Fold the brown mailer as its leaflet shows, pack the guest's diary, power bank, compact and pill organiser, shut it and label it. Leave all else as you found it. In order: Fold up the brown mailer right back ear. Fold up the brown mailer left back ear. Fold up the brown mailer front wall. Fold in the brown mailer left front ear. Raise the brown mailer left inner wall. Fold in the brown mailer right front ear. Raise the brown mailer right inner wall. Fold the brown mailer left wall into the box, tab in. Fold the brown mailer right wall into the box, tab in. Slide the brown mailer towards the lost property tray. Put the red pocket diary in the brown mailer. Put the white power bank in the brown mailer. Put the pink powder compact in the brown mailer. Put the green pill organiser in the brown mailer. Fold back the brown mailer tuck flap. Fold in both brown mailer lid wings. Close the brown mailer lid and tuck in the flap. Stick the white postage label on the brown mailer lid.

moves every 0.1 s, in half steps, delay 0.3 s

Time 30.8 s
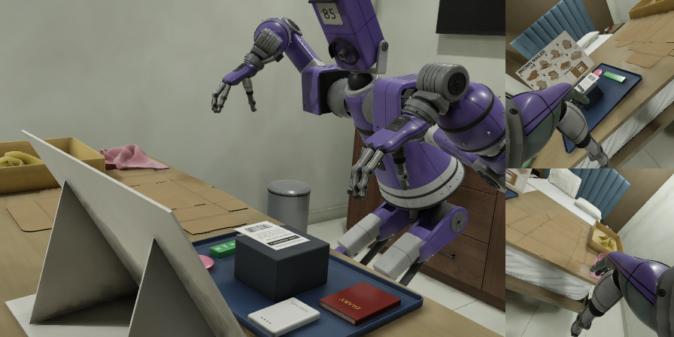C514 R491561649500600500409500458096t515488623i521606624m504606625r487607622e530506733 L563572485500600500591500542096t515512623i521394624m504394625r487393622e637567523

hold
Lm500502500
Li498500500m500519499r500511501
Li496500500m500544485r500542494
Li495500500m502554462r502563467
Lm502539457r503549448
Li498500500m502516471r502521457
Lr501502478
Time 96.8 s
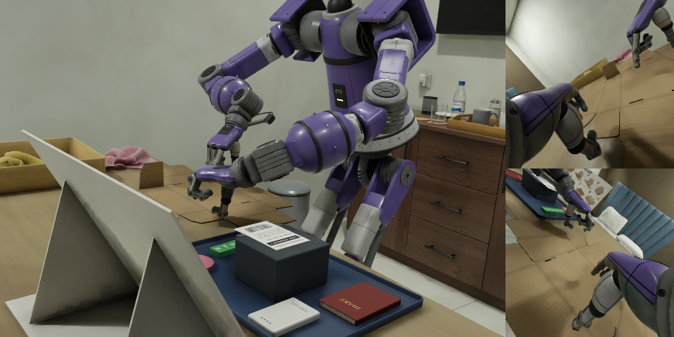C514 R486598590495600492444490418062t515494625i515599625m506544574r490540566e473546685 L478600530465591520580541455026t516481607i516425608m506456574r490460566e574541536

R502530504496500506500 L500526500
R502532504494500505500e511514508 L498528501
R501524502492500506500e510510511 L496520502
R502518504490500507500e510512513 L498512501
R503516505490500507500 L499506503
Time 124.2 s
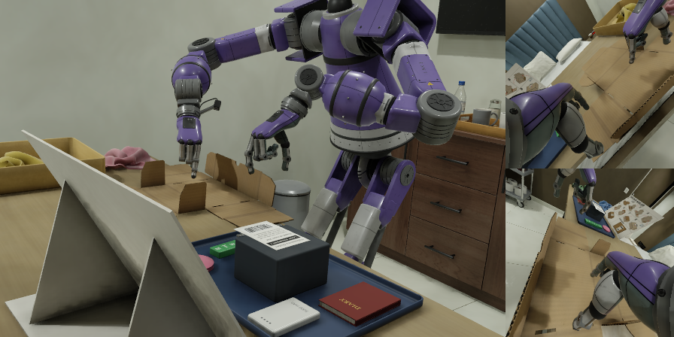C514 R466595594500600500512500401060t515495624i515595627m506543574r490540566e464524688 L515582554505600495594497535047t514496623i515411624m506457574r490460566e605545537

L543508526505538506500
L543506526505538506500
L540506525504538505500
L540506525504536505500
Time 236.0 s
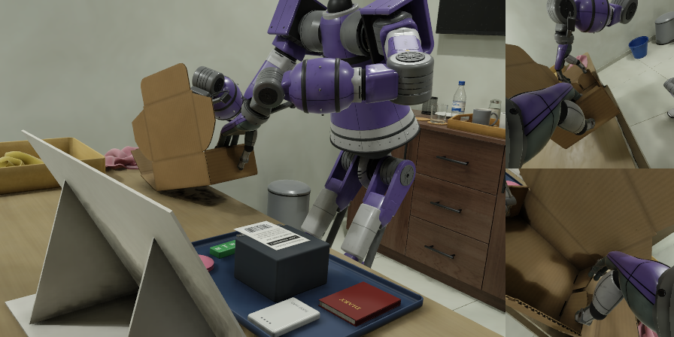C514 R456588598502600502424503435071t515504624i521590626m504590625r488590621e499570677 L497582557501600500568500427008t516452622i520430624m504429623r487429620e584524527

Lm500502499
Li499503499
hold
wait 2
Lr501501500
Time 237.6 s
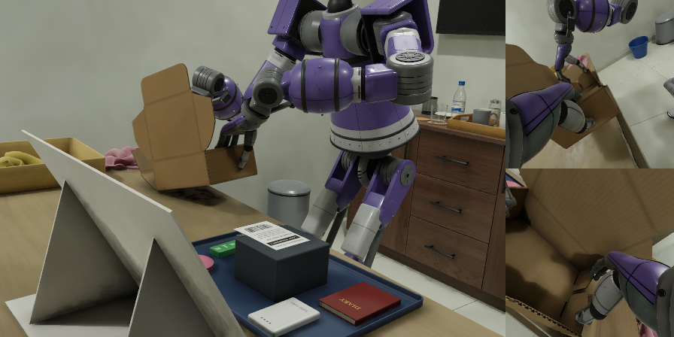C514 R456587598502600502424503435071t515504624i521590626m504590625r488591621e499570677 L497582557501600500568499427008t516452623i520430625m504429623r488429621e583524527

R509456505493472503500 L507532488
R507474506493468503500 L508540485501504502500t500494497
R506484504493466503500 L505546482501508502500
R506488504491466504500 L503546483500510500500e489512505
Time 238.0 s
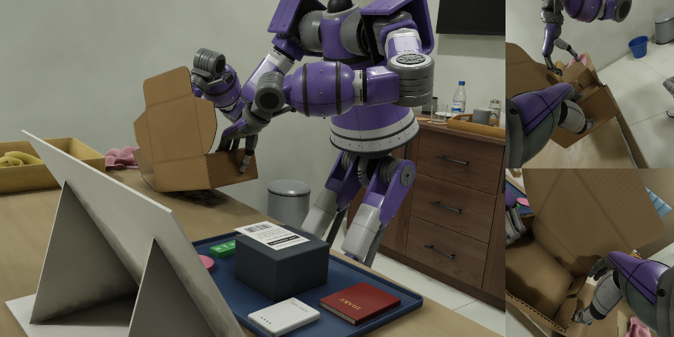C514 R458574598501600499431500428072t515503624i521590626m504590625r488591621e495567675 L498585556501600500568500427007t515452622i520430625m503429623r487429620e584525527

R508488503490466502500 L499540483500510500500t500494497
R508486503490464502500 L495534485498512501500m501501500r500500501
R508486503493466503500 L494528487500512500500r501501501
R506486504491466504500 L493520490500512500500r501503500
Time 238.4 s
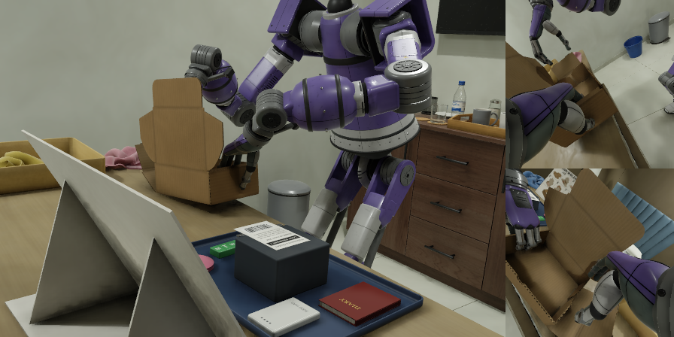C514 R459570599499600493450494413072t515503624i521590626m504590625r488591621e492566680 L499594552500600500564500423007t515452622i520430624m503430622r487430620e584529529

R506486504491466504500 L496512491500508500500m500501501r500504500
R506488504490466502500 L496508495498506501500i499503499r500504500
R506488504492466502500 L498506496r500503500
R506488504493468503500 Lt500496497i500501499m500498500r500501500
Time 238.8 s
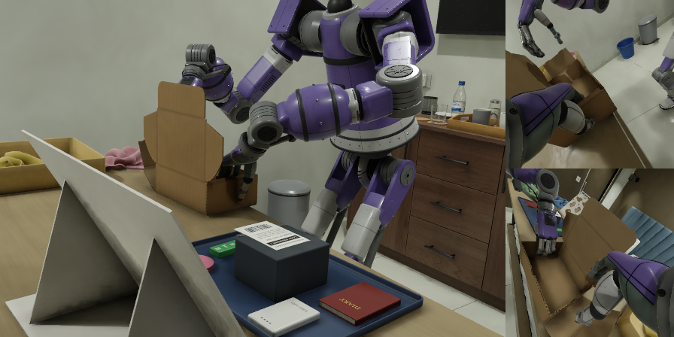C514 R461567599498599487474487404072t515503624i521590626m504590625r488591621e490564685 L498599550500600501557501418007t516452622i520430624m504430622r488432620e580531530

R505488502493472503500 Lt500510500i501493501m500490501r500494500
R504492500494478501500 Lt500525502i501486502m500485502r500488500
L500502500t500531502i501485501m500489501r500488500
R500498500500496500500 Lt500524501i502489500m500496500r500491500
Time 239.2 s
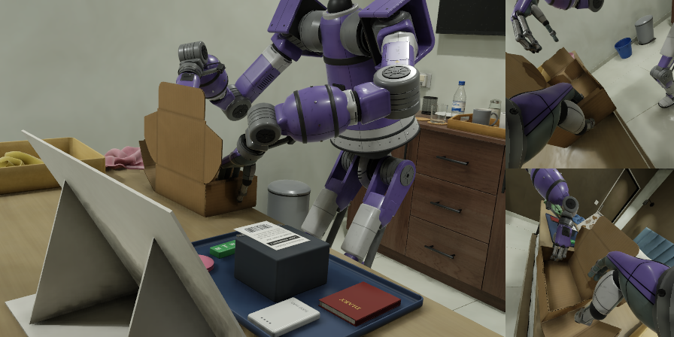C514 R462565600500598481497481402072t515503624i521590626m504590625r488591621e488562688 L497600549499600500556500417008t515452621i519430624m504429623r487433621e579532531

Lt500509501m500501500r500497501
Lt500501501i501501500m500503500r500501501
Li500505500m500503501r500504500
Li499507500r500505500
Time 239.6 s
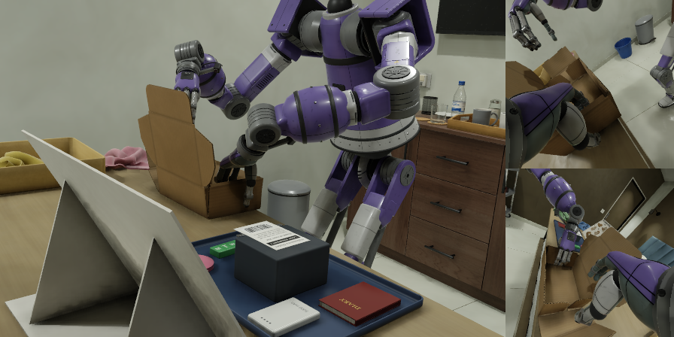C514 R463564600501598479505479402072t515503624i521590626m504590625r488591621e487561688 L497600549499600500556500417054t515483623i521413625m504416625r487419621e579532531

Li499506500
Li500505500m500501500
hold
hold
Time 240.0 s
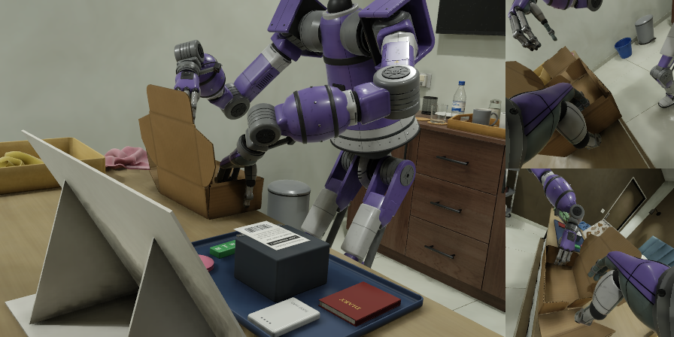C514 R463564600501598479505479402072t515503624i521590626m504590625r488591621e487561688 L497600549499600500556500417049t515482624i521418625m504419626r487423622e579532531

Li500502500m500501500
Lm500503500
Lm500504500
Lm500504500
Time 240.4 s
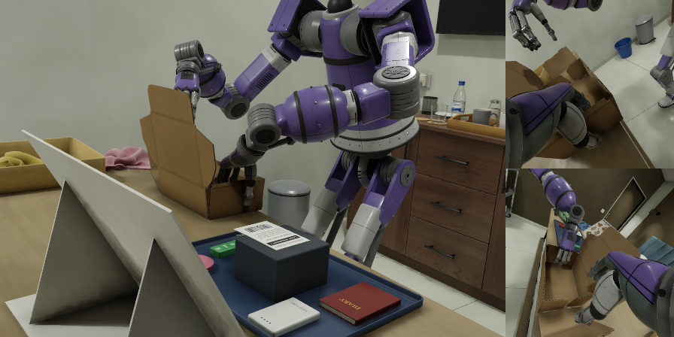C514 R463564600501598479505479402072t515503624i521590626m504590625r488591621e487561688 L497600549499600500556500417047t515482624i521421625m504420626r487424622e579532531

hold
hold
hold
R500506496502510499500t500497500i500503500m500503500r500503500 Li500501500
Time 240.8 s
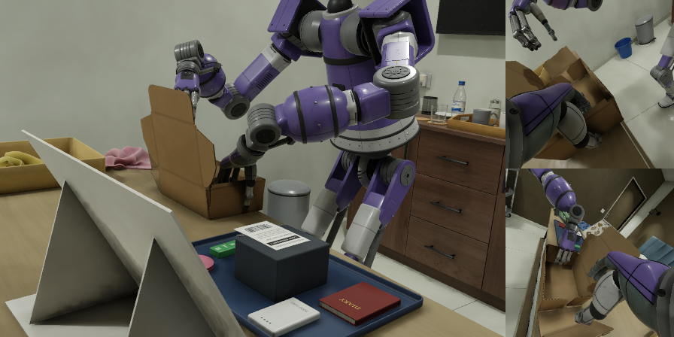C514 R463564600501598479505479402072t515503624i521590626m504590625r488591621e487561688 L497600549499600500556500417044t515482624i521422625m504423626r487424622e579532531

R498510492504522498500t500493500i500507500m500507500r500507500 Li500502500m500502499
R499514489505530497500
R500516487505532497500
R500518485505534497500
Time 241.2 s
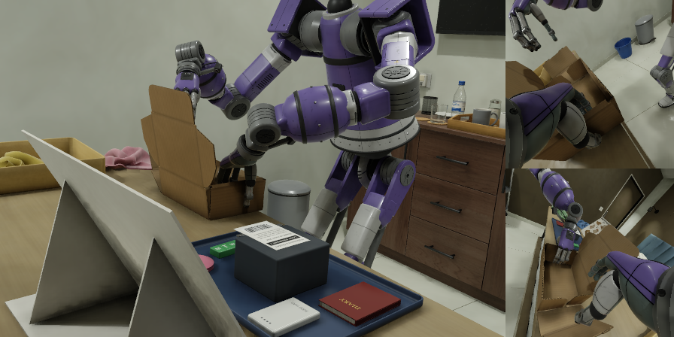C514 R462565599501598480500480402075t515502624i521592626m504592625r488593621e487561688 L497600549499600500556500417044t515482624i521423625m504424626r487424622e579532531

R498516486505534497500 Li500501500
R498516486505536497500 Lt499499500
R498518486505536497500
R500518485505534497500 Li500501500m500500501
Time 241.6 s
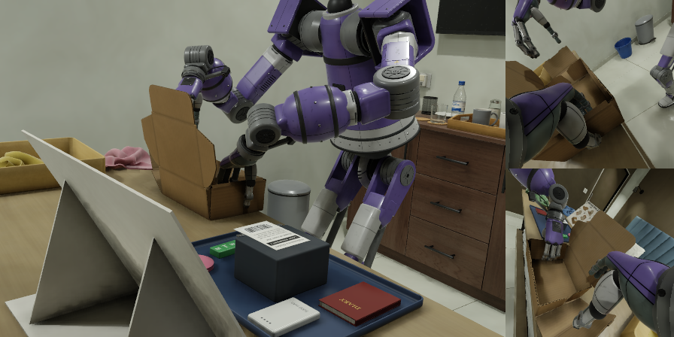C514 R462568597498599484477484404085t515496624i521597626m504597625r488598621e490564686 L497600549500600500556500417043t515482624i521424625m504425625r487424622e579532531

R498516486507534497500
R498516486508536498500 Lt500498500
R498516486506536499500 Li500501500m499500500
R500518485505534497500
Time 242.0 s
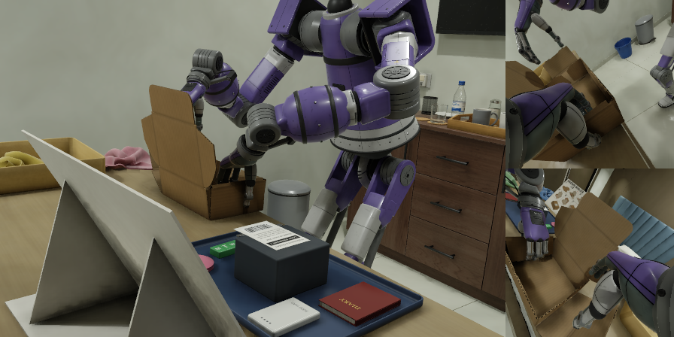C514 R462572594497599489453489413086t515496624i521597626m504597625r488598621e494567681 L497600549500600500556500417043t515482624i521424625m504425625r487424622e579532531

R498518486507534497500
R498516486507534497500e504498467
R498520486505534497500e495494476
R498534490504524500500e500500491 Li500502500m501500499
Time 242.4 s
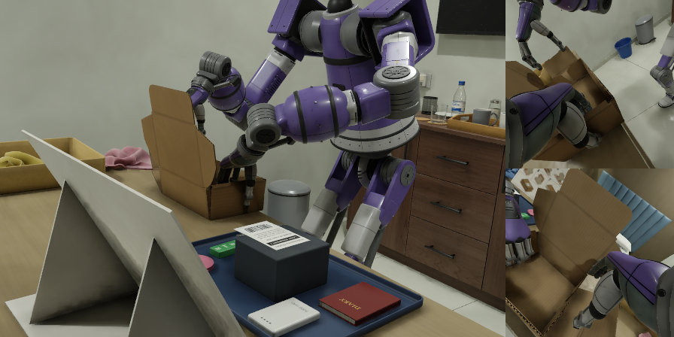C514 R461575591497600494432494427086t515496624i521597626m504597625r488598621e497568673 L497600549500600500556500417042t515482624i521424625m503425626r487424622e579532531

R499544494503512501500e510506502
R501534497502504499500 Lm501500500
hold
hold
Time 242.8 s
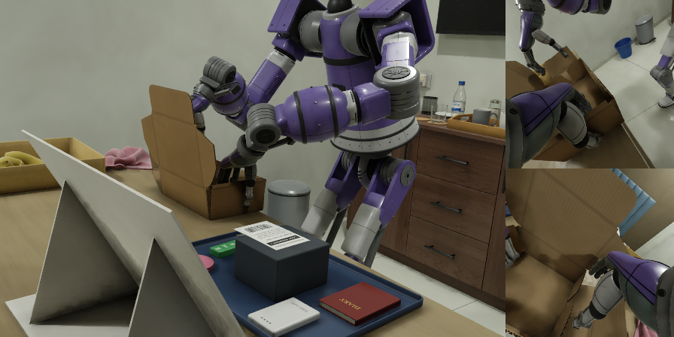C514 R461581589498600499419498442086t515496624i521597626m504597625r488598621e497568668 L497600549500600500556500417042t515482624i521425625m504425625r487424622e579532531

Li500501500
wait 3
R502508499499502498500
R504516498501502497500
R504516498
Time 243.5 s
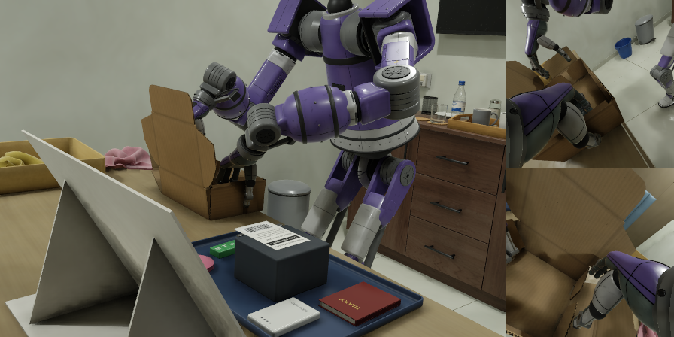C514 R461584589498600499418498443086t515496624i521597626m504597625r488598621e499569669 L497600549499600500556500417042t515482624i521425626m504425625r487424622e579532531

R502510499t500502500i500498500m500498500r500498500
R501508502t500504501i500499500m500499500
R502506504501500497500t500505501i500498500m500499500r500496500
R503508505m500499500
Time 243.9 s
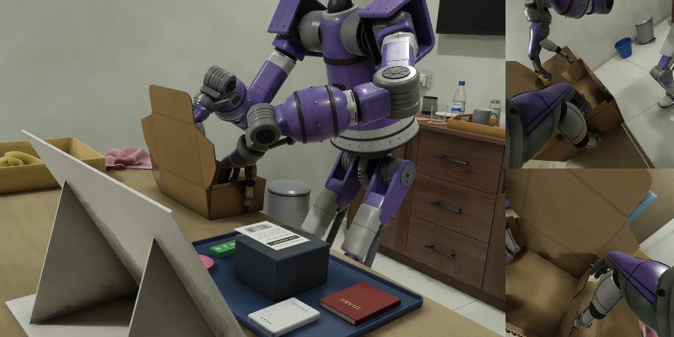C514 R461586588499600499418499443085t515496624i521597626m504597625r488598621e499569669 L497600549500600500556500417042t515482624i521425626m504425625r487424622e579532531

R504510505503502496500t500503500r500497500 Lt500498500
R504510505
R506510504503500496500
Rt500501500i500495501m500499500
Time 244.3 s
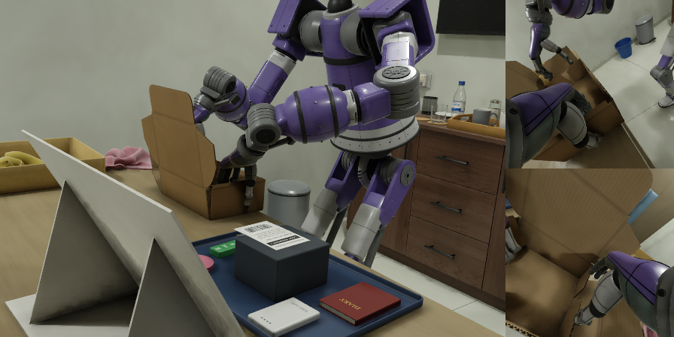C514 R462587589500600499417500443080t515501625i521597625m504595625r488594621e500569669 L497600549499600500556500417042t515482624i521425626m504425625r487424622e579532531

Rm500498500 Li500501499
hold
Rt500501500i500495501
hold
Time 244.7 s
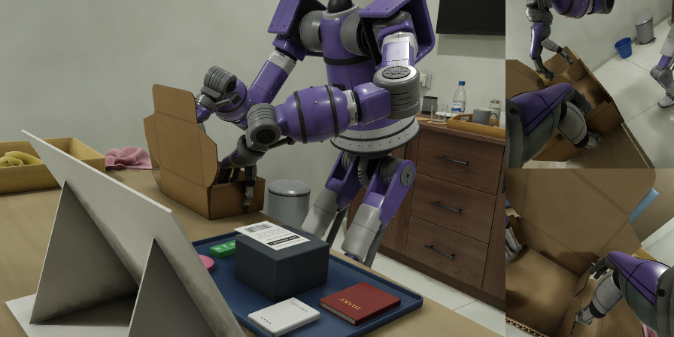C514 R462587589501600500417501444078t515503625i521598625m504595625r488593621e500569669 L497600549499600500556500417042t515482625i521425626m504425625r487424622e579532531

Li500501500
hold
Li500501501
Lt501498500
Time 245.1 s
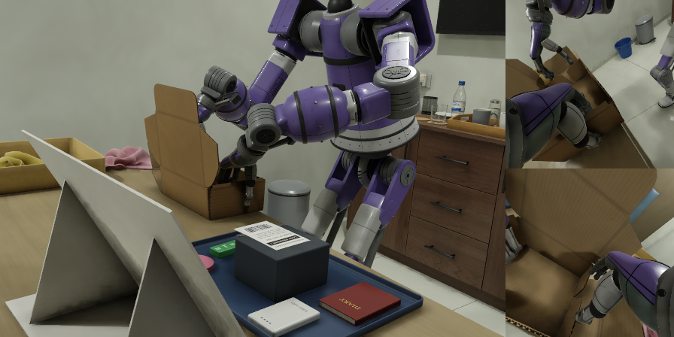C514 R462587589501600500417501444076t515504625i521597625m504593625r488593621e500570669 L498600549500600500556500417042t515482625i521425625m504425625r487424622e579532531

hold
R501510502504500498500i500495501m500499500r500498500
R502510504
R504512503505500496500r500497500e489494505 Li500500499
R504512505
R503512505504500494500 Lt500497499
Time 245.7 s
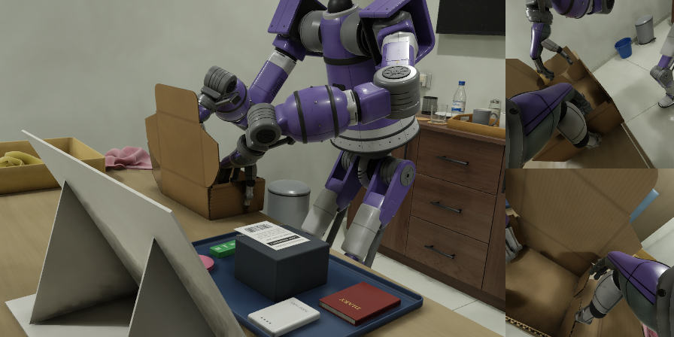C514 R462587589501600500417501444076t515504625i521596625m504593625r488591621e500570669 L497600549499600500556500417042t515482625i521425626m504425625r487424622e579532531

Ri500496500
R501512502505500496500
Rt500501500m500499500 Li500500501
hold
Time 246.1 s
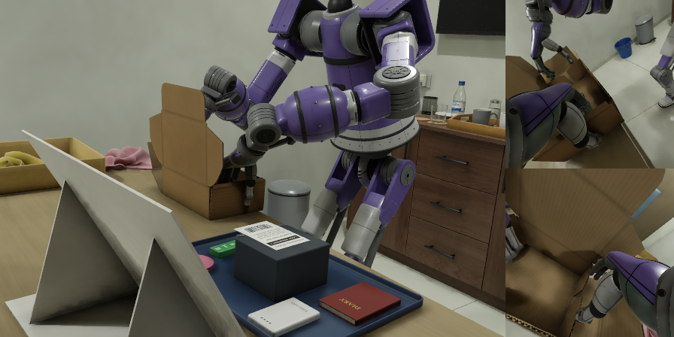C514 R463587590503600501417503444074t515505625i521595626m504593625r488589621e498569670 L498600549499600500556500417042t515482624i521425625m504425625r487424622e579532531

Ri500498500
Rm500499500
Rt500501500
Rt500502500i500497501m500499500 Lt501497500
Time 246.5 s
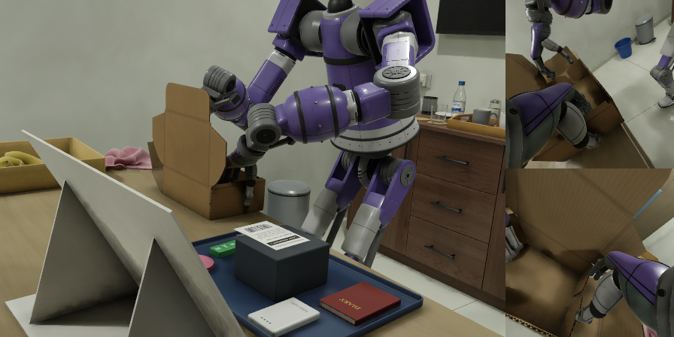C514 R463587590503600501417503444072t515505625i521593625m504592625r488589621e498569670 L498600549499600500556500417042t515482624i521424626m504425625r487424622e579532531

hold
Rm500499500
Ri500497500
R501510502501500502500
R498510501499500503500 Li500501499
R500510500499500503500t500501500i500497500m500499500 Lt500498500
Ri500497500m500498500
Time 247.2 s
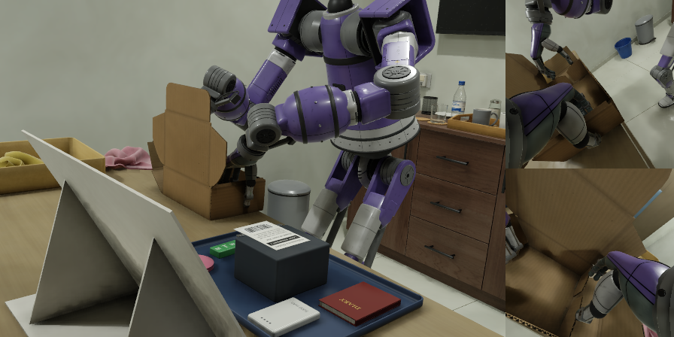C514 R463587590503600501417503444070t515506625i521592625m504590625r488589621e498569670 L498600549499600500556500417042t515482624i521424626m504425625r487424622e579532531

Rt500501500i500497500
Lt500497500
R501508502
Rt500502500i500496501m500498500
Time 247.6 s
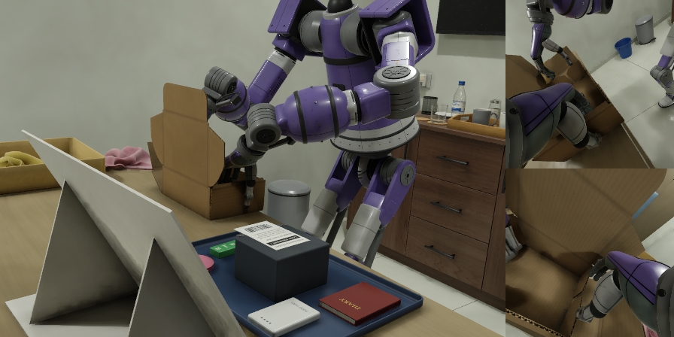C514 R462587589501600500417501444066t515508625i521591625m504589625r488589621e499569670 L497600549499600500556500417042t515482624i521425625m504425625r487424622e579532531

hold
Li500501501
hold
Lt499497500
Rt500501500i500497500
Rt500499500i500498500m500501500
R498506501t500496500i500500499m500503500r499501500 Li500501499
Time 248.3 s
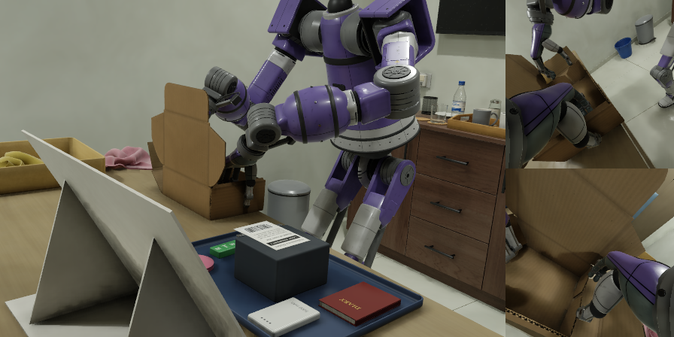C514 R463587589501600500417500444064t515509625i521589626m504587625r488589621e499569670 L497600549499600500556500417042t515482625i521425626m504425625r487424622e579532531

Rt500493500i500502500m500505500r499503500
R498504501i500503500
R500506500t500494499 Lt500497499
Rt500495499
hold
